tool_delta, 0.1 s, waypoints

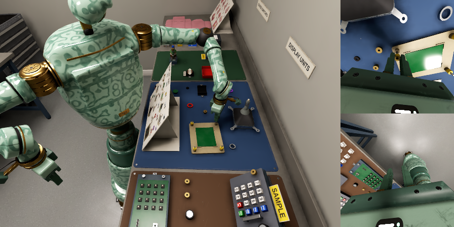R -416 596 300, 0 100 0, -87 0 50, 25. L 211 780 720, 0 100 0, -49 0 -87, 15. Base. Camera 848, -4 71 70, 100 5 0

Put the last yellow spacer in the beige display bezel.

R501501501500500500500 L500500507499499499495 B500500500
